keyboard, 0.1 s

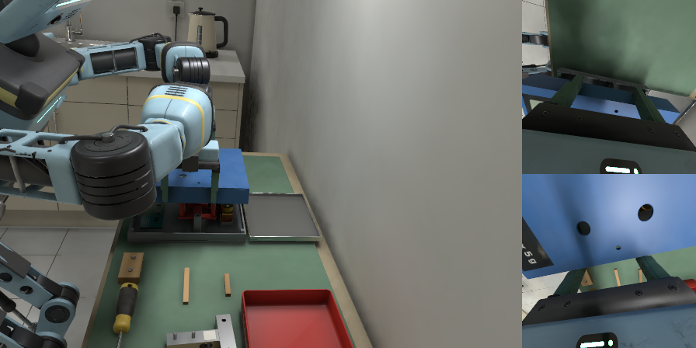R -110 462 819, 0 100 -1, 99 0 13, 90. L -140 461 1058, 0 100 1, 99 0 13, 90. Base. Camera 1393, 4 43 90, 100 -9 0

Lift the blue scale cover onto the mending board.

B 0 11 0.0
